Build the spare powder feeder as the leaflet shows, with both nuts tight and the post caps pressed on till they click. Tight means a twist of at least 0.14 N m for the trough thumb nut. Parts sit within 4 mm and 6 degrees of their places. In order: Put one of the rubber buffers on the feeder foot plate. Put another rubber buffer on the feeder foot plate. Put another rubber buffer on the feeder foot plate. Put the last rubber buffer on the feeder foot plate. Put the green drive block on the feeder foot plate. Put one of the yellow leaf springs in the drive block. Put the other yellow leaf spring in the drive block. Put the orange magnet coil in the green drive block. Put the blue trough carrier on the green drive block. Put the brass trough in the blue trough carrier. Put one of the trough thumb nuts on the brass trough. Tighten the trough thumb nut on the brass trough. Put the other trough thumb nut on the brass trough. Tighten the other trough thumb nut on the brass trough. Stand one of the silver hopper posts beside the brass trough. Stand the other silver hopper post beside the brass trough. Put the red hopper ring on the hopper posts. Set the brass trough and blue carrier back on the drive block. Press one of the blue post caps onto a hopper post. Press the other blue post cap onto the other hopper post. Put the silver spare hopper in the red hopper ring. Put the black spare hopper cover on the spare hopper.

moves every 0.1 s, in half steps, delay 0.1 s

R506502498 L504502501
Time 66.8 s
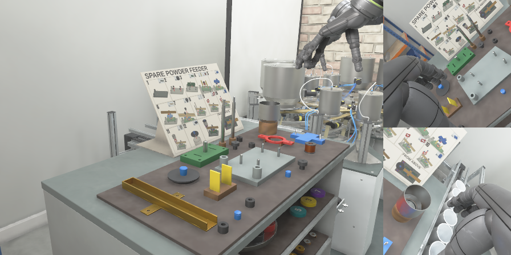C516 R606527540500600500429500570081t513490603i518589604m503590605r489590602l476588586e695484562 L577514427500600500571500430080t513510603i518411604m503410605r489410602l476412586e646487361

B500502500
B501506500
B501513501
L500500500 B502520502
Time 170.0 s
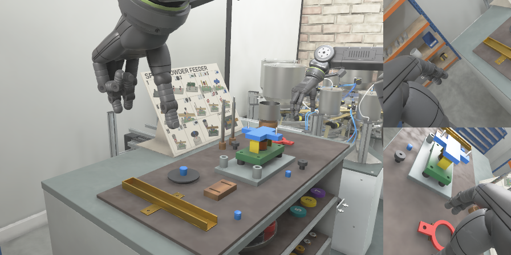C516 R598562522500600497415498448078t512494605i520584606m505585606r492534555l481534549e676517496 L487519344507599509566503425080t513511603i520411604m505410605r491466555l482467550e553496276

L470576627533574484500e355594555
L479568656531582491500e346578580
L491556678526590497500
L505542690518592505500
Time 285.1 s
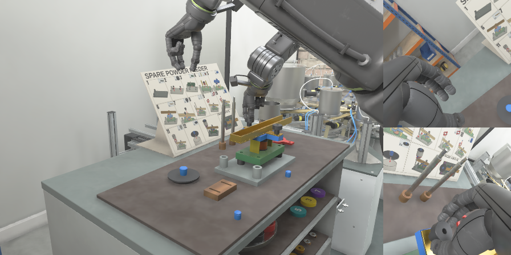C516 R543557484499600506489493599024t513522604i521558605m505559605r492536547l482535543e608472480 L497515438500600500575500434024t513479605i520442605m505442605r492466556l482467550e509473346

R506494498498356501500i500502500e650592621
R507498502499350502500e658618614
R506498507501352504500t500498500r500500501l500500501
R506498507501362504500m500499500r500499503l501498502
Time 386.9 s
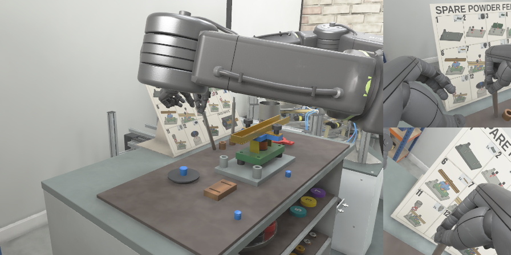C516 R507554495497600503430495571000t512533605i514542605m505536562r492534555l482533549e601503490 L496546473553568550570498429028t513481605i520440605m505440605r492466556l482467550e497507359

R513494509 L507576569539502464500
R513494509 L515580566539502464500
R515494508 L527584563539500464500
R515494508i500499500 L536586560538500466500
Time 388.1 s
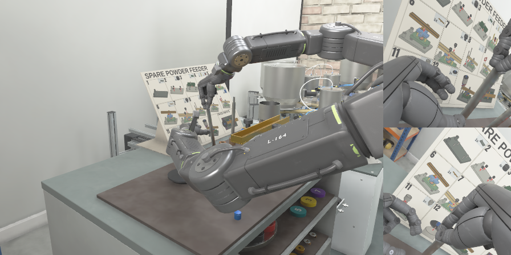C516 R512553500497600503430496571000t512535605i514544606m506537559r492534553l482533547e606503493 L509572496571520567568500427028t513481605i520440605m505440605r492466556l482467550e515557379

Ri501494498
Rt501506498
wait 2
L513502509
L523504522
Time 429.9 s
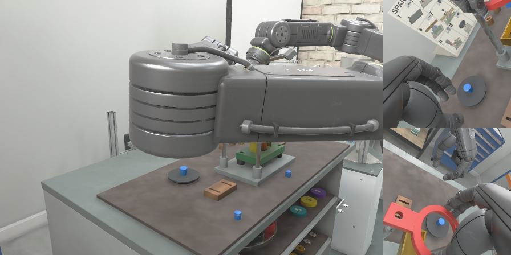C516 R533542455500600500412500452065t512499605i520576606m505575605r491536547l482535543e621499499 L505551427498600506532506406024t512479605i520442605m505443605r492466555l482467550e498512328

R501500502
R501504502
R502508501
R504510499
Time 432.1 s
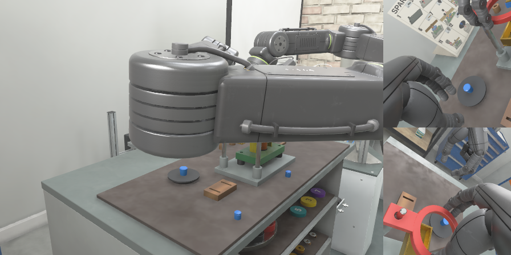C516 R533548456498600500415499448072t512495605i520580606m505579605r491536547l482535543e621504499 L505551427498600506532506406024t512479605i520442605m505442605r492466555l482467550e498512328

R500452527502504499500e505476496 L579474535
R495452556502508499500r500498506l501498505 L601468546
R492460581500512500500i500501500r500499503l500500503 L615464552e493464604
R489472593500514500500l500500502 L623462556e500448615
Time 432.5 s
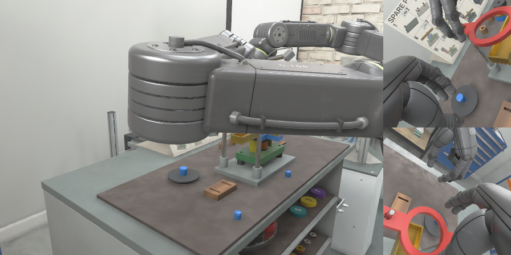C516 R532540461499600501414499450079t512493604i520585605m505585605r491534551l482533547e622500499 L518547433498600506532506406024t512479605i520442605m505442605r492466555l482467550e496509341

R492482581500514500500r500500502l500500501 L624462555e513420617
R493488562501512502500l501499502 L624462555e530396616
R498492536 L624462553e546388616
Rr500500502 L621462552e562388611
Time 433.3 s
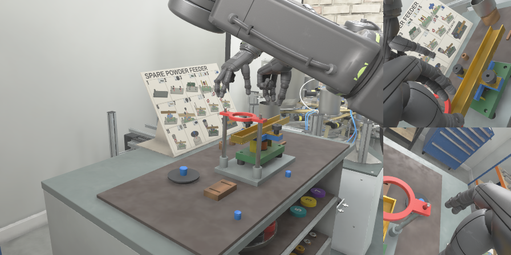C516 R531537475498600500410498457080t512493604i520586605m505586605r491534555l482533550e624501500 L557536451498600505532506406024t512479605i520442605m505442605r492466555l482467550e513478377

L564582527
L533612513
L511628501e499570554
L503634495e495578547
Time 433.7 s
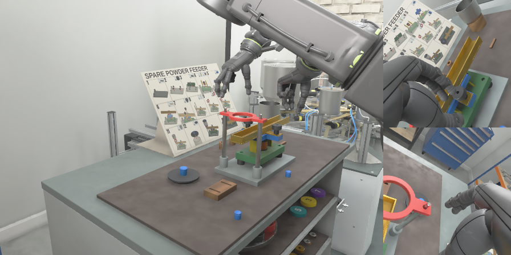C516 R531537475498600500410498457080t512493604i520586605m505586605r491534555l482533550e624501500 L568549456498600505533505406024t512479605i520442605m505442605r492466555l482467550e517484390

L501630496e496580543
L501622496e492592536
L501600496e491586526
L497580497e492568517
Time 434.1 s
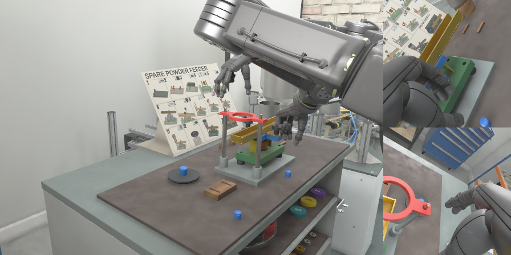C516 R531537475498600501410498457080t512493604i520586605m505586605r491534555l482533550e624501500 L568569455498600506532506405023t512479605i520442605m506444605r492466555l482467550e516497397

L492550502e496542509
Lm500494501
L494510502m499488503
Lm499486503
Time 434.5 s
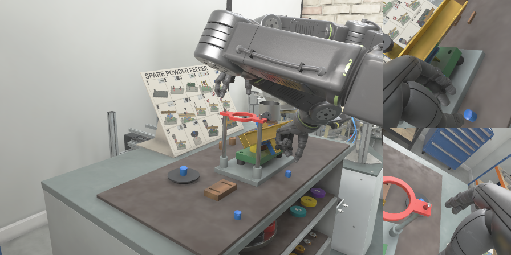C516 R531537475498600501410498457080t512493604i520586605m505586605r491534555l482533550e624501500 L569576455498600507532507405020t512479605i520442605m506451603r492466555l482467550e516502398

Lm499484504
Lm499483504
L491506505m499482504
Lm499481504
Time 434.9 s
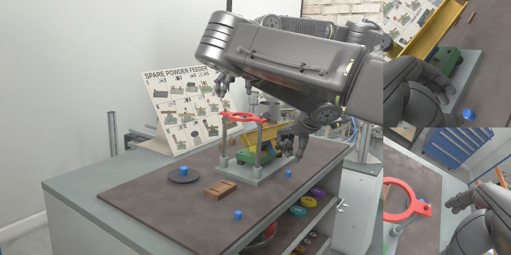C516 R531537474498600501410498457080t512493604i520586605m505586605r491534555l482533550e624501500 L569576455498600507532507405021t512479605i520442605m505449603r492466555l482467550e516502398

R495502504 Lm499480504
Lm498479504
Lm498478503
Lm498477503
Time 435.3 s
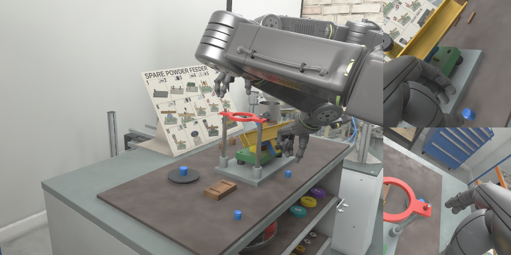C516 R531537474498600501410498457080t512493604i520586605m505586605r491534555l482533550e624501500 L569576455498600507532508405021t512479605i520442605m505447604r492466555l482467550e516502398

Lm498477503
Lm498476502
Lm498476502
L486512510m498475502
R497502503 L482526511
L479542514m498475502
L475558516m498474502
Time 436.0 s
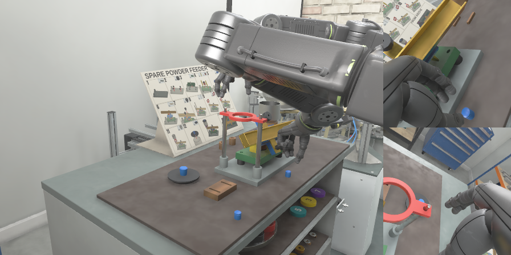C516 R531537474498600501410498457080t512493604i520586605m505586605r491534555l482533550e624501500 L569577454497600508531509405022t512479605i520442605m505446604r492466555l482467550e516503398

R494504508499500498500 L472566519m497472502
L469568522m497471502
L466564525m497471502
L469544522490494495500m494475500
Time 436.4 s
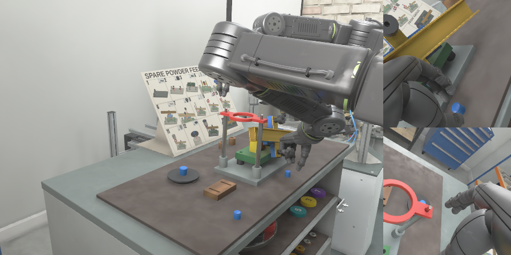C516 R532536474498600501410499457080t512493604i520586605m505586605r491534555l482533550e623501499 L569585454496599510530511405026t512479605i520442605m508438607r492466555l482467550e516510399

L477520513m493483498e500502500
Lm492487498
Lm493491498
Lm492494498
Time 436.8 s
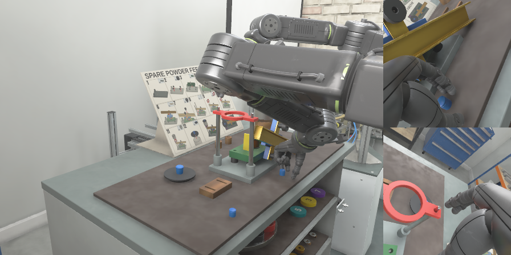C516 R531537475498600501410499457080t512493604i520586605m505586605r491534555l482533550e623501500 L568589455496600508530509405030t512479605i520442605m508430607r492466555l482467550e516511400

R494504502t500502500m500499500 Lm492497498
R509506502502498506500t500508500i500495500m500493500 Lm493498499
R530508502504494513500t500513500i500490500m500488500 L483502505m493499499
R559510504507490523500t500512500i500490500m500488500 Lm493500499
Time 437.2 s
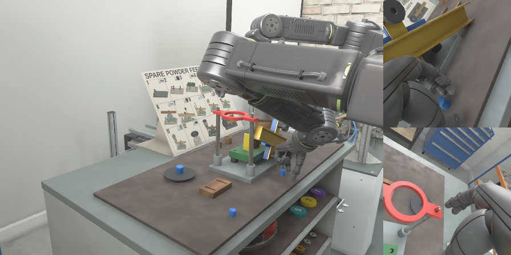C516 R532537475497600501410497456071t512498605i520582606m505581605r491534555l482533550e626501500 L568588456496600508529508405028t512479605i520442605m506434606r492466555l482467550e517510400

R581512506506486529500t500510500i500491499m500489500 L486502502m494500499
R597514505508484535500i500491500m500495500 L485502500m494500500
R604516505509484537500i500496500m500496500 L487502498m495500500
R606516505511482538500t500502500m500499500 Lm496500500
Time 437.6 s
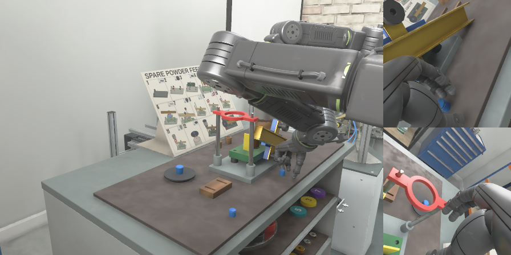C516 R545539476479598505415484450047t512510605i520570605m505570605r491534555l482533550e647507503 L568589456496600507530508405026t512479605i520442605m504439605r492466555l482467550e517511400

R606516505511482538500t501510499i500497500m500495499r500500499l500500499 Lm496499500
R602524506511482538500t500502500i500499500m500498500r501500500l500501500 Lm498498501
R594532508509482539500t500498500i500499500m500499500
R579546508509482537500m500502500r500500501l500500501 Lm503501500
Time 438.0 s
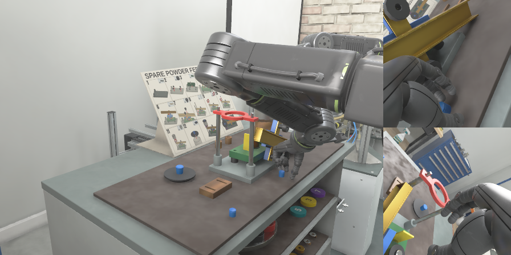C516 R560542478457590508426470440039t513515604i520568606m505566605r492534555l482533549e671515498 L567589456497600506532507405026t512479605i520442605m501439606r492466555l482467550e516511400

R562556507509484537500m500501500 Lm504503500
R542558509509488531500 Ll501500501
R524554510507492523500
R510538507504494515500 L499500498
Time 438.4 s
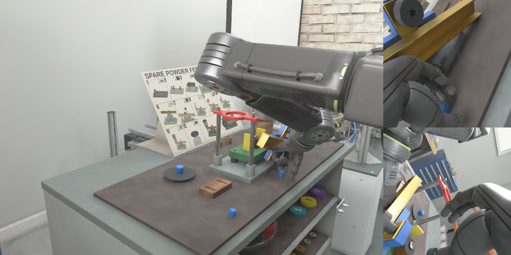C516 R569549479441580507437460433044t513511604i520568606m505568605r492534556l482533550e682517492 L567589456498600506532506406025t512479605i520442605m505441606r492466555l482467550e516511400

hold
hold
hold
hold
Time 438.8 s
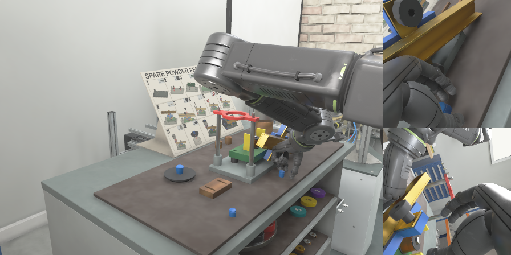C516 R571554480436576507442457431044t513511604i520568606m505567605r492534556l482533550e684518491 L567589456498600506532506406024t512479605i520442605m505442606r492466556l483467550e516511400

hold
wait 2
R502498493
R502496491
hold
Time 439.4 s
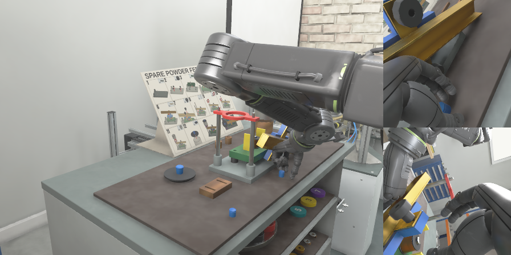C516 R571554480436576507442457431044t513511604i520568606m505567605r492534556l482533550e684518491 L567589456498600506532506406024t512479605i520442605m505442606r492466556l483467550e516511400

hold
hold
R506508484508502500500
R512518471515502502500
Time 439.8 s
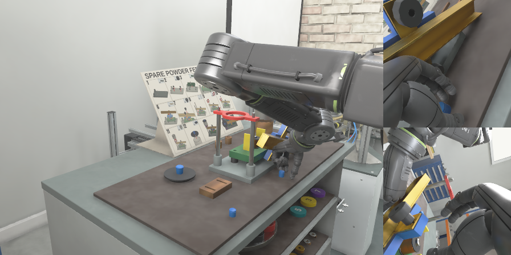C516 R571553479436576507442457431044t513511604i520568606m505567605r492534556l482533550e684518491 L567589456498600506532506406024t512479605i520442605m505442606r492466556l483467550e516511400

R514526463522504504500
R512528463522504504500
R501528475516502504500
R490526486
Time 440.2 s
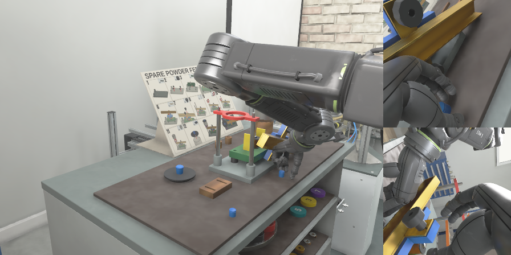C516 R573558475435574517441464428044t513511604i520568606m505567605r492534556l482533550e686518490 L567589456498600506532506406024t512479605i520442605m505442606r492466556l483467550e516511400

R482524497
R482520501
R487514500
hold
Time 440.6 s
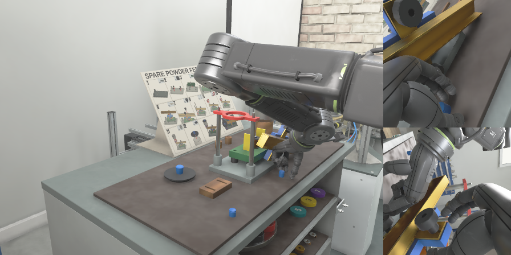C516 R570562475434573518441465427044t513511604i520568606m505567605r492534556l482533550e683520492 L567589456498600506532506406024t512479605i520442605m505442606r492466556l483467550e516511400

hold
hold
R495500497t500503500i500497500m500497500
R493500498t500509500i500492500m500492500
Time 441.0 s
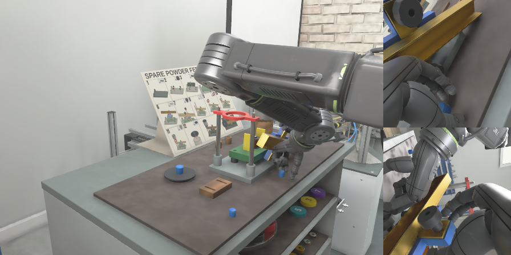C516 R570562475434573518441465427043t513512604i520567606m505567605r492534556l482533550e683520492 L567589456498600506532506406024t512479605i520442605m505442606r492466556l483467550e516511400

Rt500512500i500488500m500488500
Rt500511500i500487500m500488500
Rt500503499i500497499m500498499
Rt501513496i499494497m500495497r500500498l501500498
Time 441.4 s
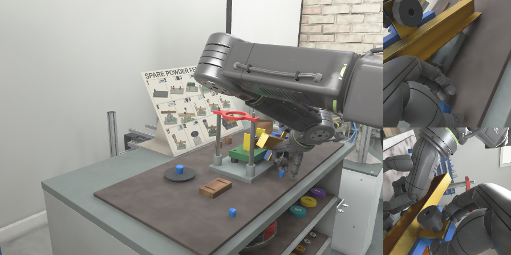C516 R569562475434573518441465427025t512520605i520558606m505558606r492534556l482533550e682520492 L567589456498600506532506406024t512479605i520442605m505442606r492466556l483467550e516511400

Rt503526490i498488495m499489494
Rt504532486i498484494m499485493r500500497
Rt504530487i498484495l501500498
Rt504531486i498482494m500483493r500500498
Rr500500498l501500498
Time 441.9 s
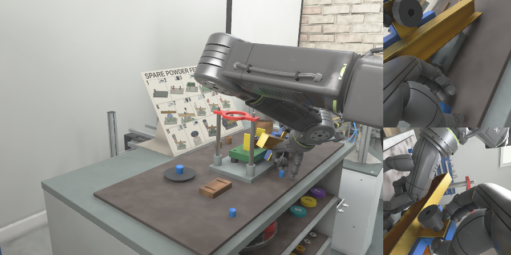C516 R569563475434573518441465427022t513523604i520557605m505558604r492534553l483533548e682520492 L567589456498600506532506406024t512479605i520442605m505442606r492466556l483467550e516511400

Rr500500498l500500498
Rt503528488i497485495m499485494r500500498l500500498
Rt502522492i497488497m499488496r500500498l500500498
Rr500500498
Rr500501498l500501499
R498498501497500497500l500501499
R498494507492500494500
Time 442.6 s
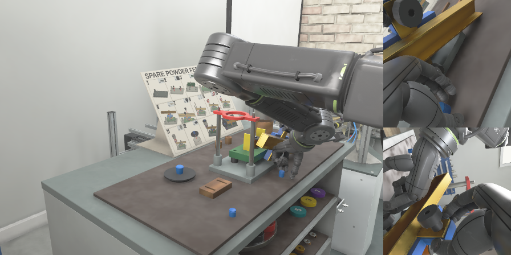C516 R569563475434573518441465427022t513523604i520558605m506558605r492534548l482534544e682520492 L567589456498600506532506406024t512479605i520442605m505442606r492466556l483467550e516511400

R496490516486498489500
R496486522483498484500t502524491i498486496m499487495r500501499l500501499
R497484524481498485500t503527489i498484495m498485494 L502494499
R495484520483498486500t503530486i498483494m498484493 L506482498
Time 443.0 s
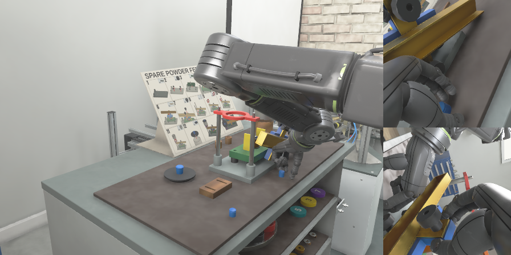C516 R568562478440579511439464429022t513522604i520557605m506557605r492535547l482535543e680520493 L567589456498600506532506406024t512479605i520442605m505442606r492466556l483467550e516511400

R497488511487498491500t503532486i498483494r499501499 L512472490
Rm500484493 L517466478
R502488499 L522468467
R501490498 L522470462e502478499
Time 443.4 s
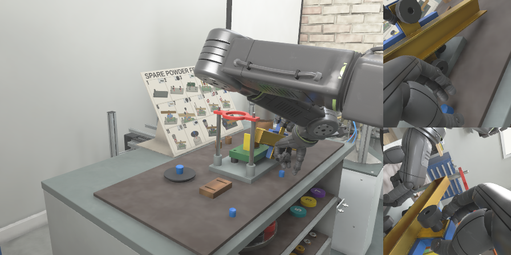C516 R568561480443582506438462431022t513523604i521556605m505557605r491536547l482535543e679520494 L569584454498600506532506406024t512479605i520442605m505442606r492466556l483467550e516508399

L519478465
L512486478
hold
hold
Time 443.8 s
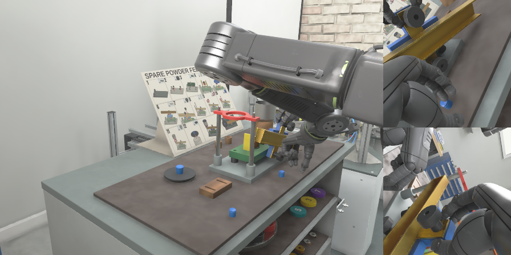C516 R568560480443582506438462431022t512523604i521556605m505557605r491536547l482535543e679520494 L572582450498600506532506406024t512479605i520442605m505442606r492466556l483467550e516506399

hold
R511488501501504496500
R523480506504506491500
R535474513506508484500
R543472519509508481500
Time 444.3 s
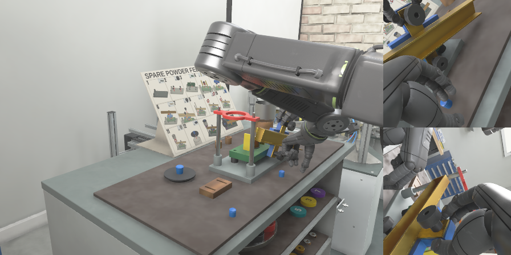C516 R570559481446584508436465432022t512523604i521556605m505557605r491536547l482535543e681519493 L572582450498600506532506406024t512479605i520442605m505442606r492466556l483467550e517506400

R552478529508508479500
R561484537508508479500
R567490543509508481500
R569494544507508481500
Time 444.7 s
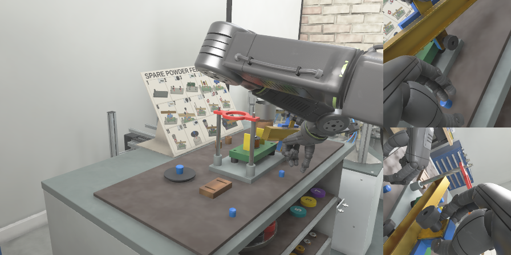C516 R579557486456589514429476434022t512523604i521556605m505557605r491536547l482535543e687516489 L572582450498600506532506406024t512479605i520442605m505442606r492466556l483467550e517506400

R567498545507508481500
R565500544506506484500e533498476
R562504542506506486500e531500476
R560508541505504488500e529502477
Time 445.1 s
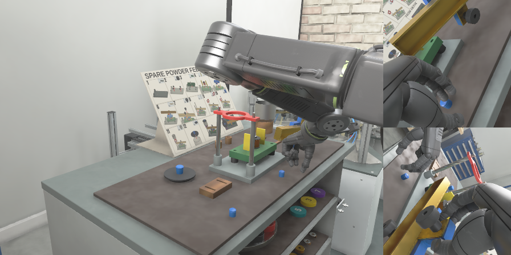C516 R590557494466592519425485436022t512523604i521556605m505557605r491536547l482535543e693515484 L572582450498600506532506406024t512479605i520442605m505442606r492466556l483467550e516506399

R557510540505504490500e525500480
R556512536504504491500e524500481
R554512534e520500482
R551512533502504493500e518500482
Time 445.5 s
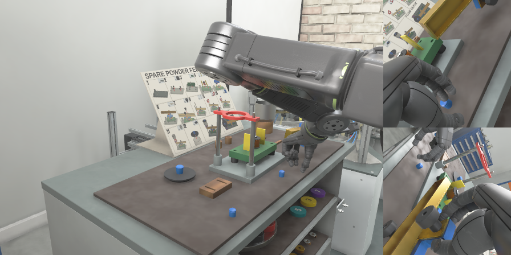C516 R599560501471593522423491437022t513523604i521556605m505557605r491536547l482535543e697515480 L572581450498600506532506406024t512479605i520442605m505442606r492466556l483467550e516506399

R544512529
R536508523503502495500
R522504512
hold
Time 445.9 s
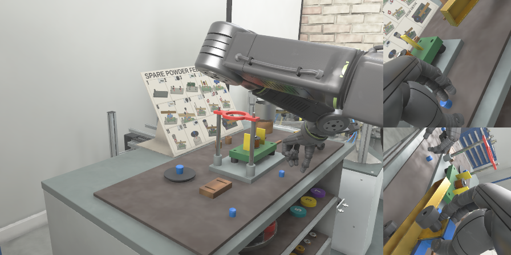C516 R606562506474594523422493438022t513523604i521556605m505557605r491536547l482535543e699515478 L572582450498600506532506406024t512479605i520442605m505442606r492466556l483467550e516506399

hold
hold
R504496491t504531486
R507500488t504530487i497484495
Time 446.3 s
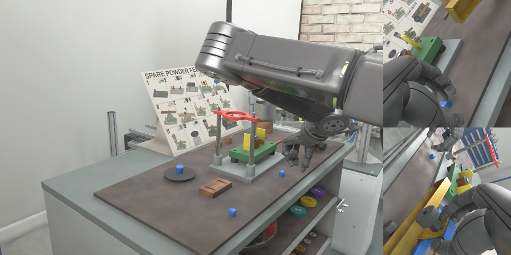C516 R607563507475594524422494438022t513523604i521557605m505557605r491536547l482535543e700515478 L572582450498600506532506406024t512479605i520442605m505442606r492466556l483467550e516506399

R510502483t504529488i497485495m499485493
R508504483
R503504489497500497500t503528488
R496502501494500495500
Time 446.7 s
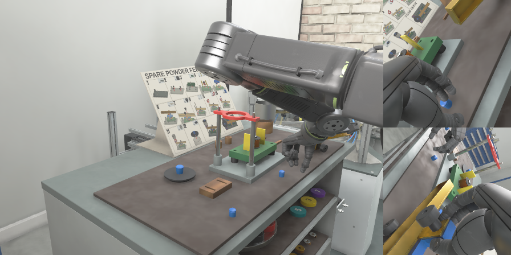C516 R608564505475594524421495438022t515522604i520557605m504556605r491536547l482535543e701515477 L572581450498600506532506406024t512479605i520442605m505442606r492466556l483467550e516506399

R487502512491500490500t501528489m501487495
R478502525485500486500
R471504536479500479500
R465510544476500476500
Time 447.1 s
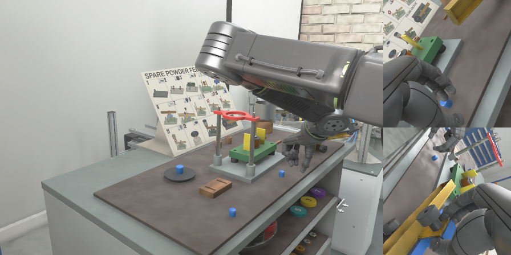C516 R606565508480596518421495439022t514522604i520557605m505557605r491536547l482535543e695516483 L572582450498600506532506406024t512479605i520442605m505442606r492466556l483467550e516506399

R459516552473500472500
R455526555470502469500t501527489i498486495
R456538557470502469500
R459548554473500470500
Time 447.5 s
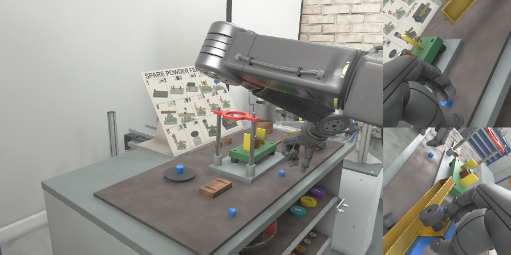C516 R600566516495600502421497439022t513523604i519557605m505557605r491536547l482535543e679518494 L572581449498600506532506406024t512479605i520442605m505442606r492466556l483467550e517506400

R465556546481500478500
R471560538
R475558530i499487497e441514519
R478558525
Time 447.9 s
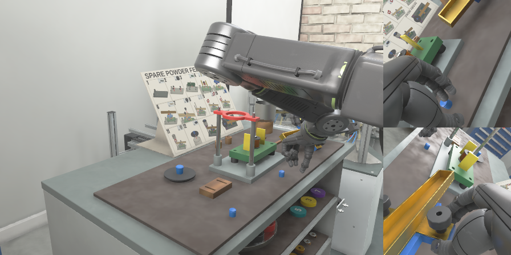C516 R594575524506599490420499440022t512522604i519556604m506557605r491536547l482535543e666521500 L572582450498600505532506406024t512479605i520442605m505442606r492466556l483467550e517506400

R483556520
R487552514
R492544509
R495536506
